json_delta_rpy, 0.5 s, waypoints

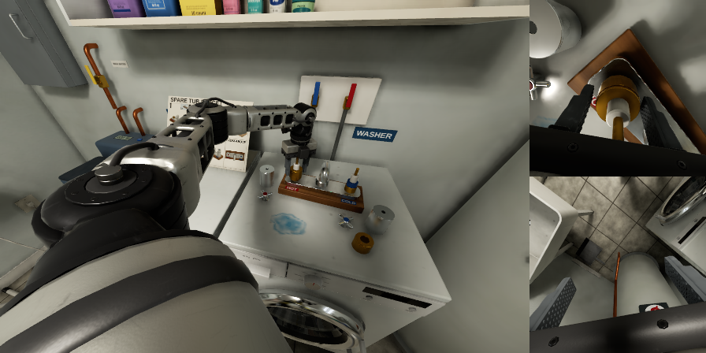R 358 -310 420, 0 0 -100, 0 100 0, 110. L 500 444 83, 0 0 -100, 95 -31 0, 58. Base. Head 55 38. Camera 90 70 473, 46 64 -61, 82 -58 0

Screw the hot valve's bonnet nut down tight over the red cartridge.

{"right": {"position": {"x": -0.1, "y": 0.0, "z": 0.0}}, "left": {"position": {"x": 0.0, "y": 0.1, "z": 0.5}, "rotation": {"roll": 0.0, "pitch": 0.0, "yaw": 3.5}, "grip": 0.15}}
